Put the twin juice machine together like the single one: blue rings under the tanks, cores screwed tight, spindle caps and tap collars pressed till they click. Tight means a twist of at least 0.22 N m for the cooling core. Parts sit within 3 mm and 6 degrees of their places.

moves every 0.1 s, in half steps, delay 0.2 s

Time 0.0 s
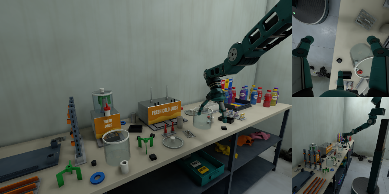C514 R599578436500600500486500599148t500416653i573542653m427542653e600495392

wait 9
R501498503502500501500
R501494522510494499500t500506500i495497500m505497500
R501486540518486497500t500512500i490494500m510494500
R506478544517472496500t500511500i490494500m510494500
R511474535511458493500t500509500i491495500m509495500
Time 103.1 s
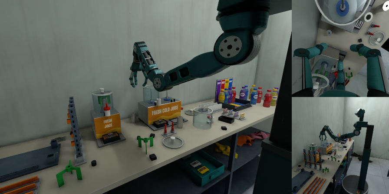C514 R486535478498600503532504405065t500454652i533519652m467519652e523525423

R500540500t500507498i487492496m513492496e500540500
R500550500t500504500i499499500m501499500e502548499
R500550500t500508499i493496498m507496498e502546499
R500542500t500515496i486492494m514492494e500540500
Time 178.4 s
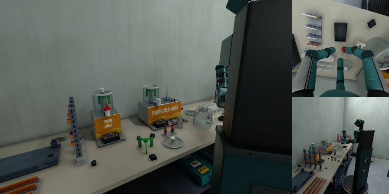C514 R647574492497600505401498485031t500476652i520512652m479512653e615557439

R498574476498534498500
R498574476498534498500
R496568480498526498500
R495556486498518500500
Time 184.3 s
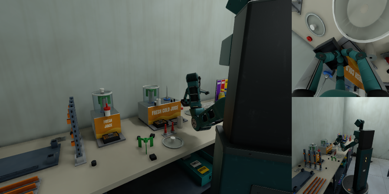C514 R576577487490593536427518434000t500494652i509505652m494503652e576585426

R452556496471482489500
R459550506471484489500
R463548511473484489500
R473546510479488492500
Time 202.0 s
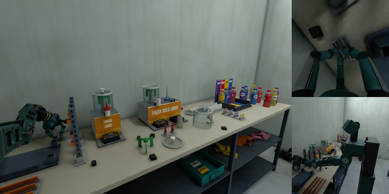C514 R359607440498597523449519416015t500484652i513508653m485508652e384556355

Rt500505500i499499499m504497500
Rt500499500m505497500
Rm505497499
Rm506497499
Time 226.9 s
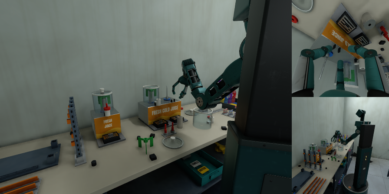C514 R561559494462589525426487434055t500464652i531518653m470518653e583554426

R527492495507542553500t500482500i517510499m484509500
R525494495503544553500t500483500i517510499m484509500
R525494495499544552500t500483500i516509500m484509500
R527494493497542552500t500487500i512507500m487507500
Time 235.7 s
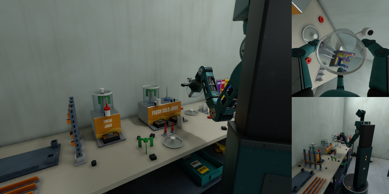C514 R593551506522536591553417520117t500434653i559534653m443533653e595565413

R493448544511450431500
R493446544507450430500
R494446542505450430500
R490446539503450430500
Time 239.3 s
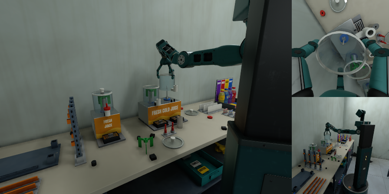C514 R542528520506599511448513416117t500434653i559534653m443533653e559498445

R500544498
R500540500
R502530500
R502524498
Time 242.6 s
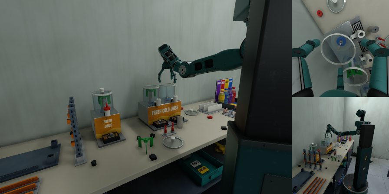C514 R546534515505599512450513414116t500434653i557533653m443533653e561511444

R515494451500492498500t500504500i490494500m510494500
R517506450502494496500t500506500i490494500m510494500
R523520450t500508500i490494500m510494500
R529534453501500494500t500509500i490494500m510494500
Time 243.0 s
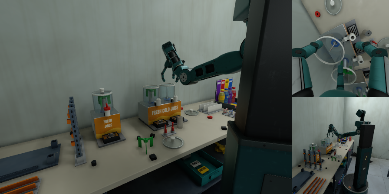C514 R549532506505599514456515412093t500440653i546526653m454526653e561521441

R533544455501502494500t500509500i489494500m511494500
R532550459501504494500t500510500i495497500m505497500
R532550461499504494500t500512500i495497500m505497500
R530552463499504494500t500512500
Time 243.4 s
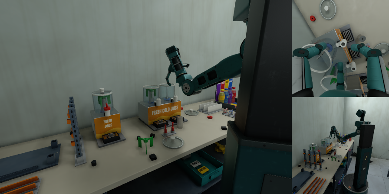C514 R556540495509598516456518412068t500451653i534519653m466519653e564535434

R530552463t500502500i495497499m505497499
R526554463498500496500t500508498i486492496m514492496
R524556462496498496500t500501500i499499500m501499500
R516558463494496497500t500510498i492496497m508496497
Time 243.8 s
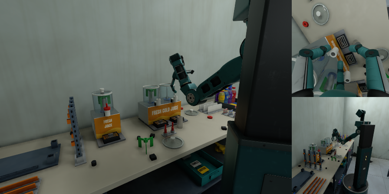C514 R562551487513598515455519413054t500461653i529517652m471517652e568547427

R510560465494492501500t500501501i506504502m493504502
R500562466492488503500
R493562467489484505500t500497501
R485560468489480507500
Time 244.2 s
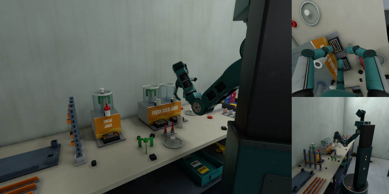C514 R565564479513598512459516410043t500468652i525514651m475515651e573557418

R479556472489480509500
R475554473489480511500
R474550475489482511500
R480542482491488507500
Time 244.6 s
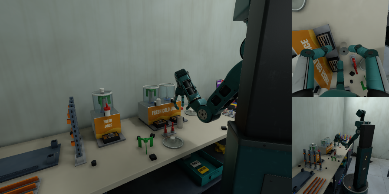C514 R561577472506600505472507404052t500466652i529517653m470517653e577564410

R487532489495492506500
R494518495
hold
R500500500
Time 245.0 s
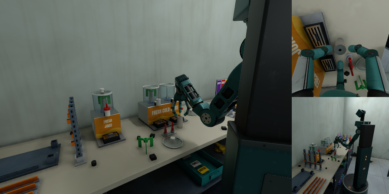C514 R557586468501600500480500402052t500466652i529517653m470517653e580567405

hold
R500502500
R500514500
R500526500
R500532500
R500530500
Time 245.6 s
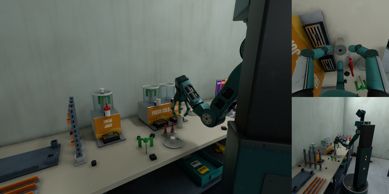C514 R557587468501600500480500402052t500466652i529517653m470517653e581567404

R500518500
hold
hold
Rt500503500i497498500m503498500
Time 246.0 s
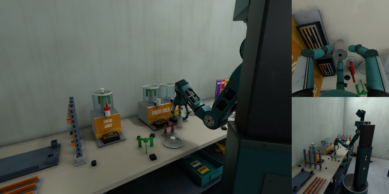C514 R557593468501600500480500402052t500466652i529517653m470517653e582569402

Rt500505500i495497500m505497500
Rt500505500
Rt500505500i495497500m505497500
Rt500505500i495497500m505497500
Rt500505500i495497500m505497500
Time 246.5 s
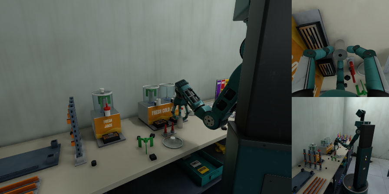C514 R557593468501600500480500402042t500471652i525514653m475515653e582569402

Rt500505500i499500500m505497500
Rt500503499i494497498m505497498
Rt500509496i486492494m513493494
Rt500512495i483490492m515491492
Ri484491492
hold
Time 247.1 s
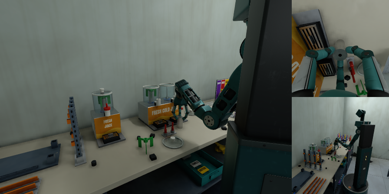C514 R557593468501600500480500402033t500475652i521512653m479512653e582569402

hold
R510472503500502500500
R523446506500504500500
R547436509502508500500t500512494i483490491m517490491
R569436511502512500500t500512495i484491492m516491492
R579436512502514500500t500513494i482490491m518490491
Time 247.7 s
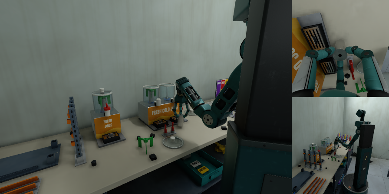C514 R559588469500600500479500402033t500475652i521512653m479512653e582568404

R581438515504514500500t500515494i480489490m519489490
R581442513504514498500t500515493i479488489m520488489
R579446510502514498500
R568464505498512500500
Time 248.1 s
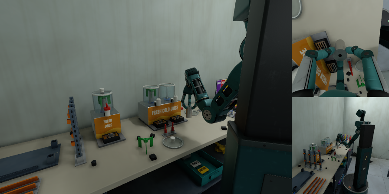C514 R576574472500600503469503405032t500475652i521512653m479512653e586565411

R549484497496510500500
R527496495496506500500
hold
hold
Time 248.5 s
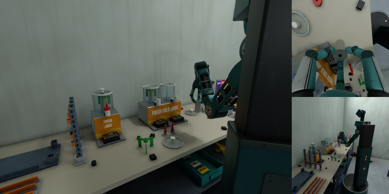C514 R590566473500600502461502408032t500476652i521512653m479512653e591562417

hold
hold
hold
B500500502
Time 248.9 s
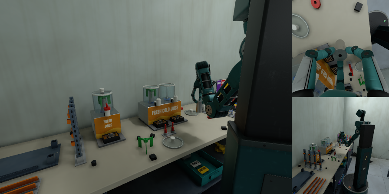C514 R591566473500600501460501408032t500476652i521512653m479512653e591562417

B500500509
B500500519
B500500529
R498498500 B500500537
B500500546
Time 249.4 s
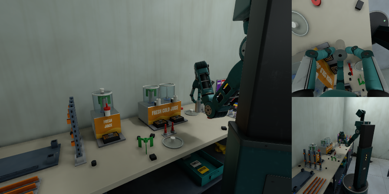C514 R588566473500600501462501407032t500476652i521512653m479512653e590562417

R498498500 B500500554
B500500561
R498498499 B500500566
B500500571
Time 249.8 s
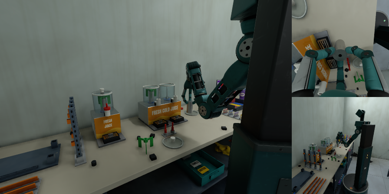C514 R572566471500600501475501403032t500476652i521512653m479512653e581562416

B500500575
B500500578
B500500579
B500500580
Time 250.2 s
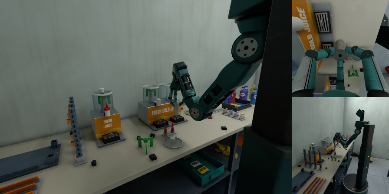C514 R546566463500600501496501400032t500476652i521512653m479512653e567562412

B500500580
B500500578
B500500574
B500500570
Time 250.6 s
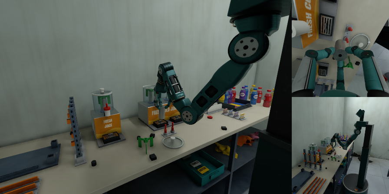C514 R521566448500600501521501402032t500476652i521512653m479512653e553562403

B500500564
B500500559
B500500552
B500500544
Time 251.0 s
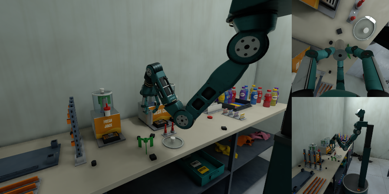C514 R502566430499600501541501409032t500476652i521512653m479512653e543562393

B500500534
B500500526
B500500516
R502498504
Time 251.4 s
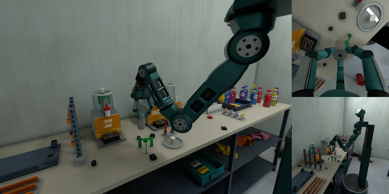C514 R491566416499600501554501416032t500476652i521512653m479512653e538562386

B492500492
B478501475
R505496497 B467501463
B467501464
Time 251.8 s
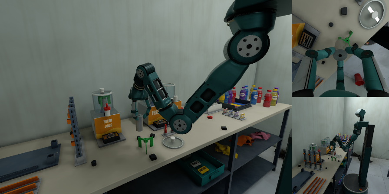C514 R490567414499600501555501417032t500476652i521512653m479512653e538562384

B478501476
B496500487
Rt500514494i479489489m521488488 B515500484
B530499471
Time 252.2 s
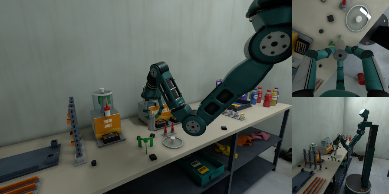C514 R507565412499600502547502412032t500476652i521512653m479512653e549562379

R497504509 B535499462
B528499469
B514500484
hold
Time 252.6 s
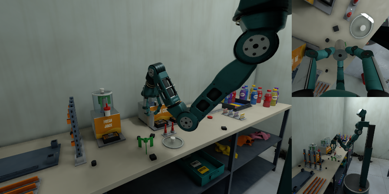C514 R505567430499600501540501408032t500476652i521512653m479512652e547562392

R502492486
hold
hold
hold
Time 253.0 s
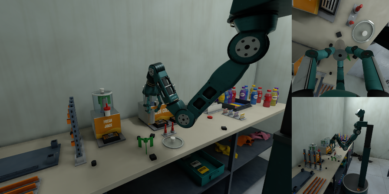C514 R507566435499600501537501407032t500476652i521512653m479512652e546562396

hold
hold
hold
hold
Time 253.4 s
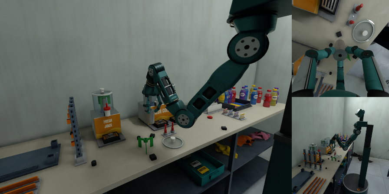C514 R506567435499600501538501407032t500476652i521512653m479512652e546562396

R490472523505500503500
R480442546511500507500
R475430563509502508500
R477428571508506507500
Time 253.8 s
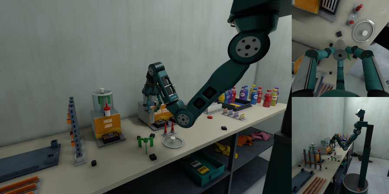C514 R505564436498600503538503407032t500476652i521512653m479512652e545561397

R481426576507506505500
R485424578504506505500
R488422576501508504500
R491418573501510504500
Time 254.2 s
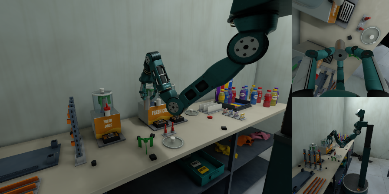C514 R500549452494599509534510407032t500476652i521512653m479512652e537550409

R496414569499510506500
R503416569498510504500
R516422572497512502500
R529434576496514501500
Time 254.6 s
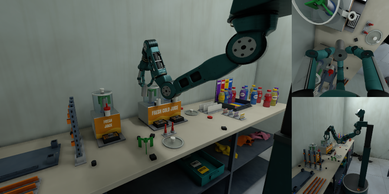C514 R498531468491599509528511404032t500476652i521512653m479512652e532532422

R549454581493516498500
R563474583493516495500
R572488581495516494500
R575496576496514495500
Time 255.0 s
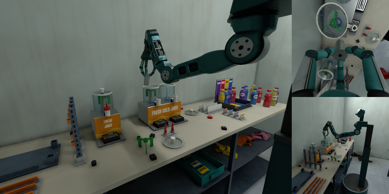C514 R504517485493600505517506402032t500476652i521512653m479512652e535515435

R580500572498512497500
R583504570498510497500
R584508568498510497500
R584514564500510497500
